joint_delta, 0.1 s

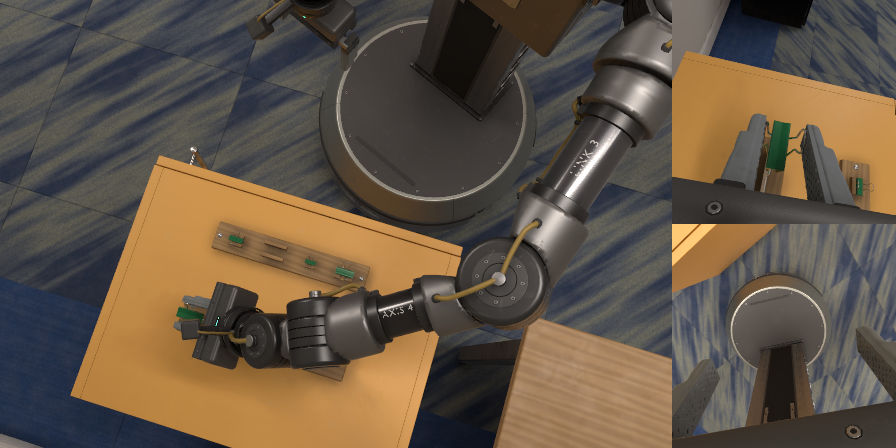R joints 142 -7 -136 144 -21 4 -141, 300 -99 308, 0 0 -100, 0 -100 0, 110. L joints 82 13 -106 56 -26 17 -103, 724 11 191, 30 -67 -68, -92 -40 -1, 30. Torso joints 760. Camera 636 225 1321, -14 -12 -98, -65 76 0

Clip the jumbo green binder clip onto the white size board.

L488493495482508510490490
